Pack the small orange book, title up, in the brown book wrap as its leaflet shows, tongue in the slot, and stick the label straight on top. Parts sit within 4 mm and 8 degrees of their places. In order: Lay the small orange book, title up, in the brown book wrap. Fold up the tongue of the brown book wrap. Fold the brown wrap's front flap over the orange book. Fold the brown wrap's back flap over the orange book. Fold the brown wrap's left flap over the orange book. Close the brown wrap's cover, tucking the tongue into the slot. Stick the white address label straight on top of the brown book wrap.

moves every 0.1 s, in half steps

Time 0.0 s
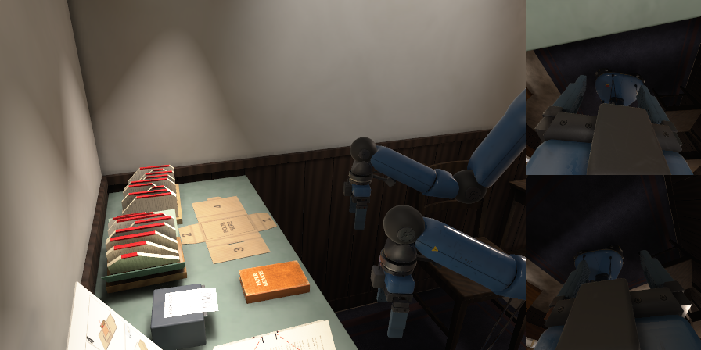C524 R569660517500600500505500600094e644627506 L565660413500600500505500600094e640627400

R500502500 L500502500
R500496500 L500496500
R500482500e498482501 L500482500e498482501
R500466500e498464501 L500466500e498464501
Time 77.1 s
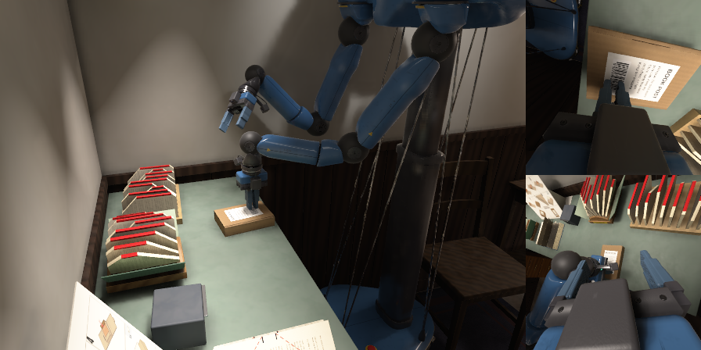C524 R467601572464566434435533568094e548614625 L486663543499600500408499460012e565607535

L492486499
L462488485
L442500475
L460516482
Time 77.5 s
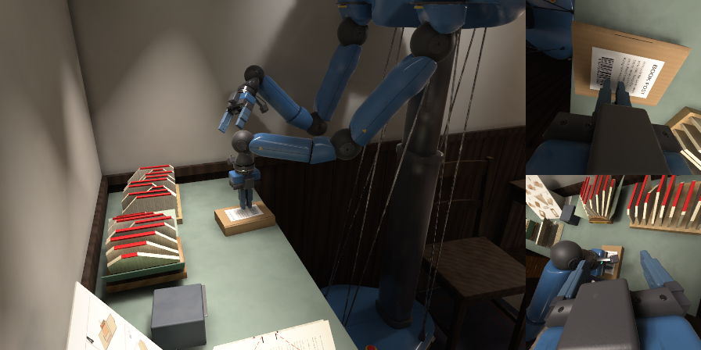C524 R467602572464566434435533568094e548614625 L479662541501600500408501460013e558602534

L488524494
L502518499
L502514499
L502500499
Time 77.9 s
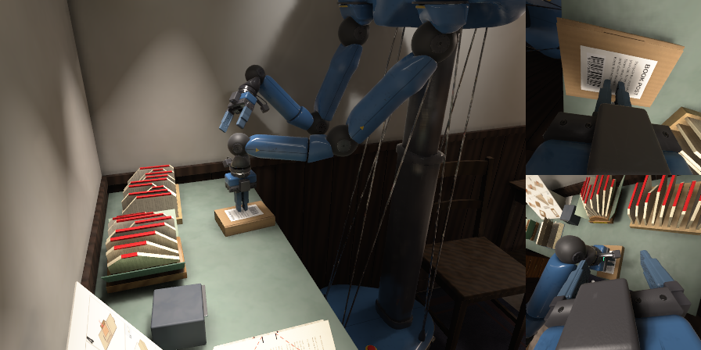C524 R467601572464566434435533568094e548614625 L477663540500600500408500460012e556601534

L493486497
L462488485
L441500476
L460516482
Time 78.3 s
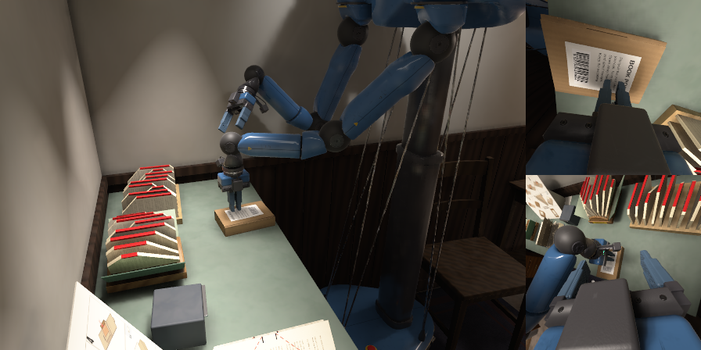C524 R467602572464566434435533568094e548614625 L470662537501600500408501460013e549594533

L491524494
L503520500
L503514500
L502500499
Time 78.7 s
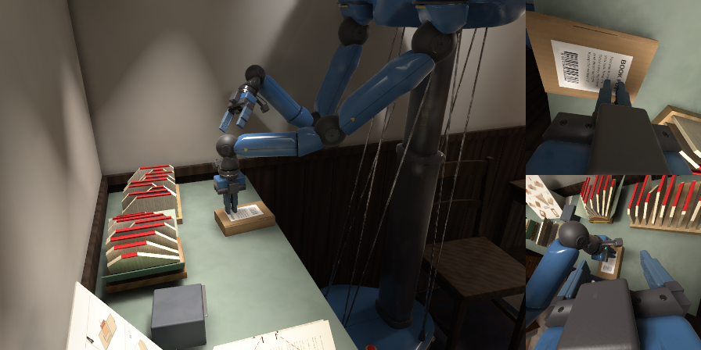C524 R467601572464566434435533568094e548614625 L468663536500600500408500460012e546592533

L501486494
L511488465
L528502440
L526518454
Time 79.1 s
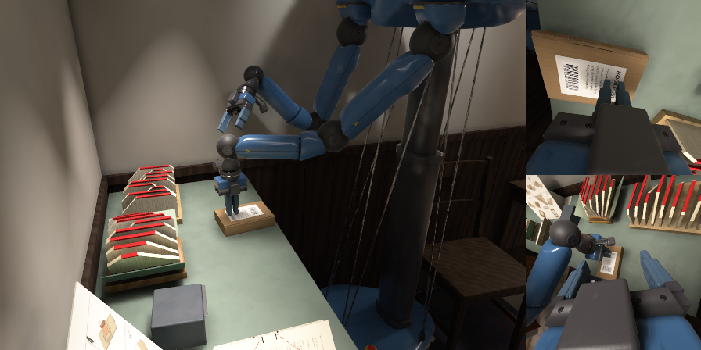C524 R466602572465566434435534568094e548614625 L471662529501600500408501460013e550596529

L513524483
L504520499
L503514500
L500500500
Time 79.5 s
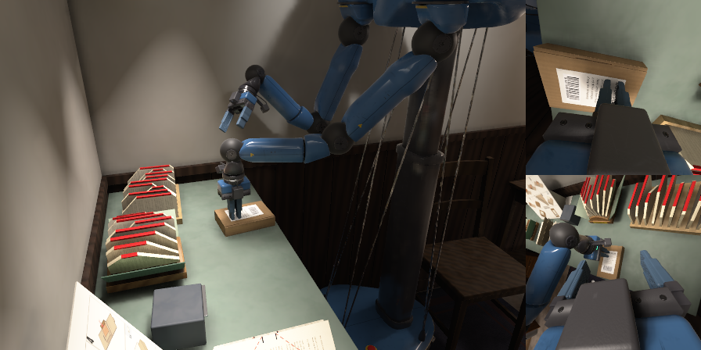C524 R467601572464566434435533568094e548614625 L472663527500600500408500460012e552597528

L504486502
L531486515
L560500525
L551518520
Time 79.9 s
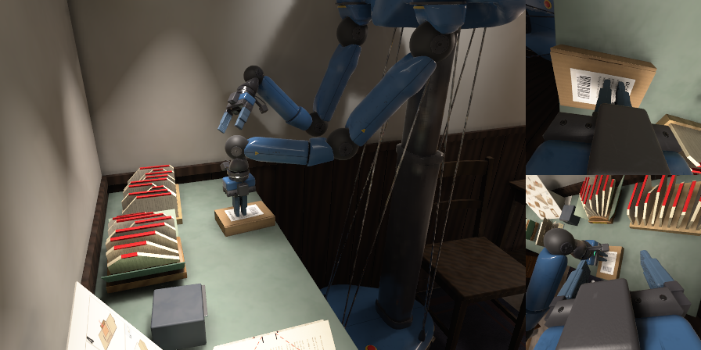C524 R466602572465566434435533568094e548614625 L476661529501600500408501460013e559603530

L521524509
L504520502
L500514500
L497500500
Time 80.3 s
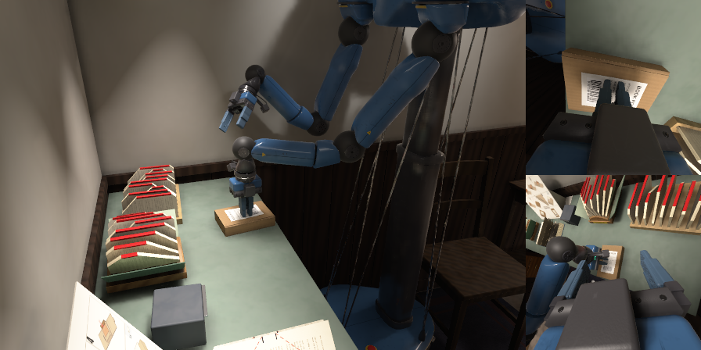C524 R467601572464566434435533568094e548614625 L481663531500600500408500460012e561604530

L501486502
L529486513
L559500524
L551518520
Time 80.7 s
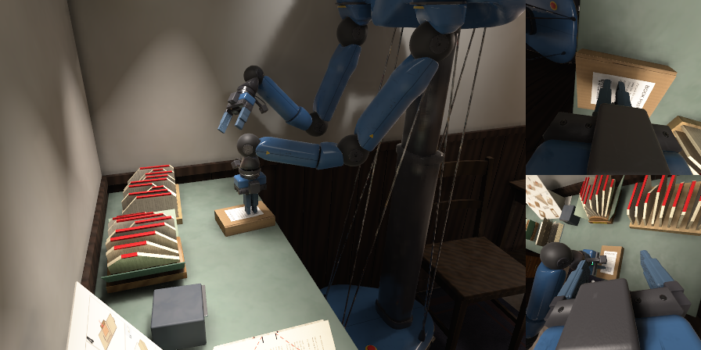C524 R466602572465566434435533568094e548614625 L487662533500600500408500460013e567608531

L523524508
L503518500
hold
L497500500
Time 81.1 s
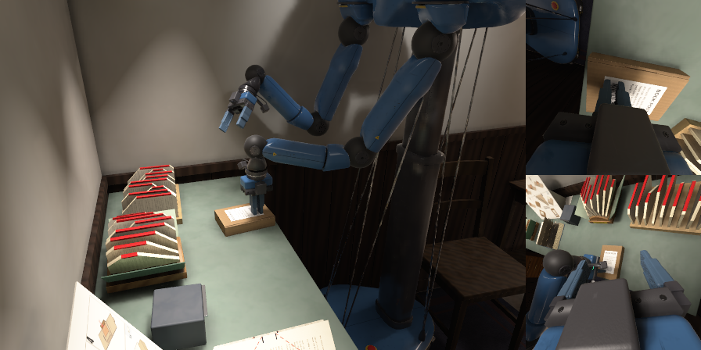C524 R467601572464566434435533568094e548614625 L490663534500600500408500460012e569609531

L497486500
L497484500
hold
L500500500
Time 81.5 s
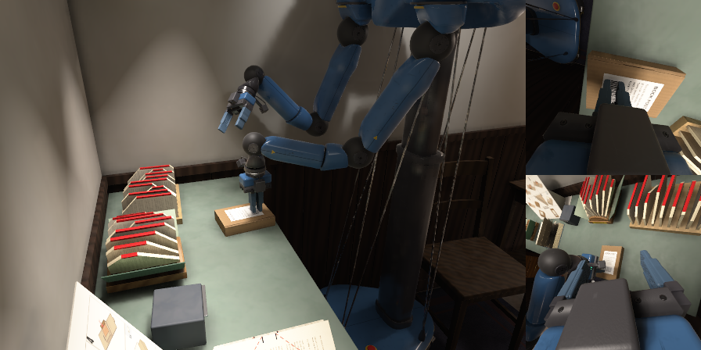C524 R466602572465566434435533568094e548614625 L489661534501600500408500460013e569609531

hold
L500498500500500500540
L502478496498500501540
L508458487498500504540
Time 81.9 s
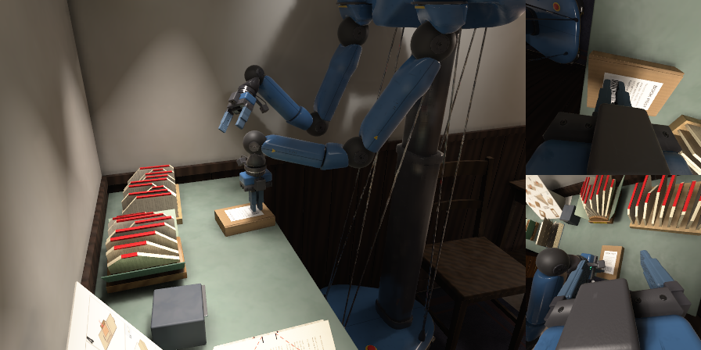C524 R467602572464566434435533568094e548614625 L490658534500600500408500460013e569609531

L527462463497500512540
L548476440494500519540
L557488432492500523540
L554498434492500523540
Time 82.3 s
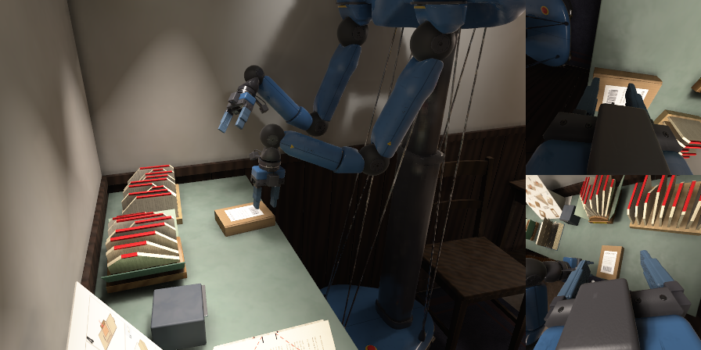C524 R466602572465566434435533568094e548614625 L498652523487599496409486460057e583615529

L542502445493500517538
L528502460497500512500
L513504481497500507500
L504504495
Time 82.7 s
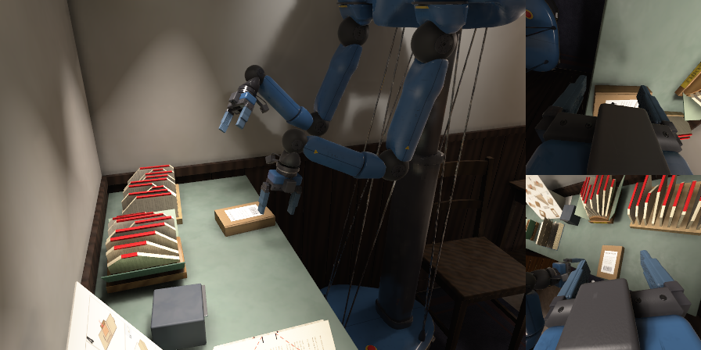C524 R467602572464566434435533568094e548614625 L505652514477597492411476461094e595618528

hold
hold
hold
hold
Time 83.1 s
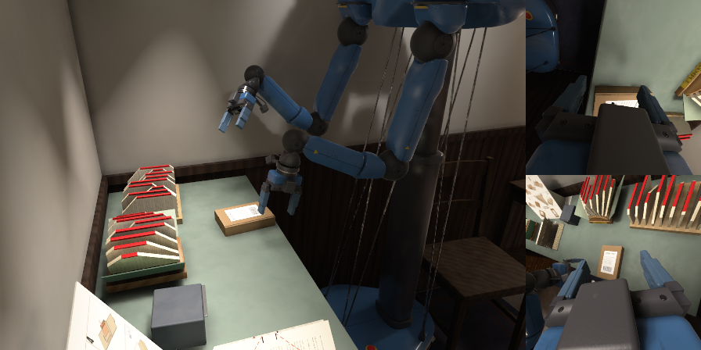C524 R467602572465566434435533568094e548614625 L505652514477597492411476461094e595618528

hold
hold
hold
hold
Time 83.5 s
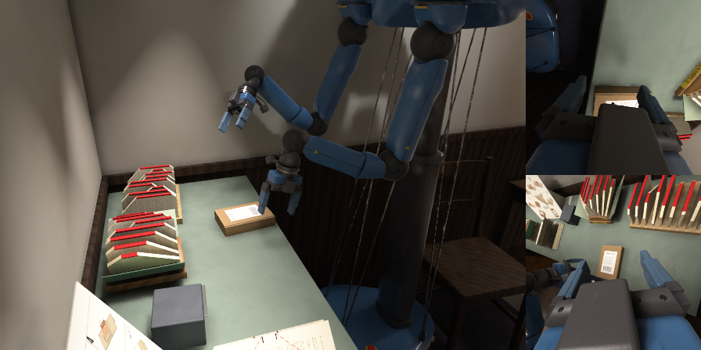C524 R467602572465566434435533568094e548614625 L505652514477597492411476461094e595618528

hold
hold
hold
hold
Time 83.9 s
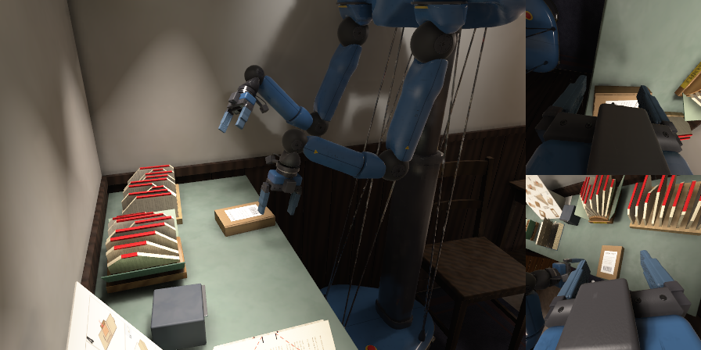C524 R467602572464566434435533568094e548614625 L505652514477597492411476461094e595618528

done
